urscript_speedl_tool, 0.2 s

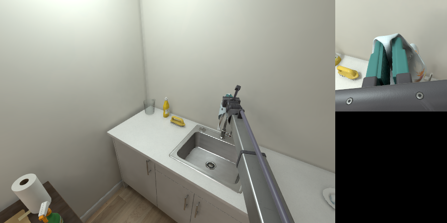R 398 449 920, 19 8 98, 98 0 -19, 8. Base. Head 36 31. Camera 1824, 0 51 86, 100 0 0

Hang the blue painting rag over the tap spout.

speedl(in_tool([-0.105, 0.000, 0.008, 0.00, -0.03, 0.00]), a=5)
rq_move(236)
set_base([0.000, 0.000, 0.00])
set_head([0.00, 0.00])
